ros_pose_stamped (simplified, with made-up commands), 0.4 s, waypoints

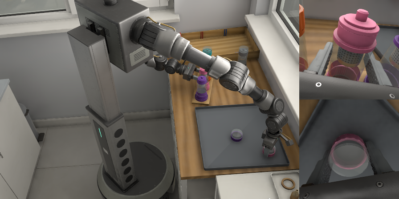R 312 -769 19, -1 0 -100, -99 -17 1, 57. L 462 -229 103, 43 -89 -17, -90 -44 -1, 55. Base. Camera -691 -1180 1305, 45 59 -68, 74 -67 -9
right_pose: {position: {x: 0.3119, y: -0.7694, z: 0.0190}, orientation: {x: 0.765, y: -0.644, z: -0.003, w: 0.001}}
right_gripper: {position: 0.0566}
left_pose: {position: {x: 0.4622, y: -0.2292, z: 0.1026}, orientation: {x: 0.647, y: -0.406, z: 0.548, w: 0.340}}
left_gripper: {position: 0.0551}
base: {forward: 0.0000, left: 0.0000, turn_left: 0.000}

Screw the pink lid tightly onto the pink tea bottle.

right_pose: {position: {x: 0.3113, y: -0.7593, z: 0.0509}, orientation: {x: 0.783, y: -0.621, z: 0.001, w: 0.000}}
right_gripper: {position: 0.0464}
left_pose: {position: {x: 0.4614, y: -0.2291, z: 0.1023}, orientation: {x: 0.647, y: -0.406, z: 0.549, w: 0.340}}
left_gripper: {position: 0.0499}
base: {forward: -0.0001, left: 0.0000, turn_left: 0.000}
